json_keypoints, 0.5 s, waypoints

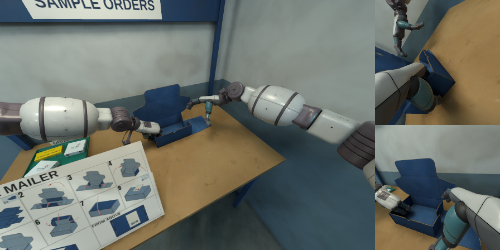R 816 -18 136, -33 49 -80, 81 58 2, 119, tips 22 -38 135, 30 154 136, 6 154 137. L 738 235 25, 31 15 -94, -45 89 0, 3, tips 22 -49 152, 29 -72 153, 6 -71 153. Base. Head 3 40. Camera 225 4 567, 76 4 -64, 5 -100 0
{"right": {"points": [856.0, -77.2, 231.9, 759.5, -58.3, 134.2, 872.5, 22.5, 136.9], "thumb": [21.7, -38.0, 134.9], "index": [29.7, 153.9, 136.0], "middle": [5.6, 154.2, 137.2]}, "left": {"points": [701.0, 216.9, 138.1, 732.7, 245.4, 25.4, 743.0, 224.9, 25.4], "thumb": [22.4, -48.5, 151.8], "index": [29.2, -72.4, 153.1], "middle": [5.7, -71.2, 152.6]}, "base": [0.0, 0.0, 0.000], "head": [0.051, 0.698]}

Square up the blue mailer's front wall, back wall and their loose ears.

{"right": {"points": [839.0, -43.2, 264.4, 752.5, -47.5, 156.1, 859.4, 41.3, 156.3], "thumb": [21.8, -38.1, 134.8], "index": [29.7, 154.2, 136.3], "middle": [5.6, 154.4, 137.2]}, "left": {"points": [701.0, 216.8, 138.2, 733.4, 244.2, 25.4, 742.4, 226.3, 25.5], "thumb": [24.5, -76.1, 139.7], "index": [29.1, -55.4, 146.2], "middle": [6.2, -64.8, 149.5]}}
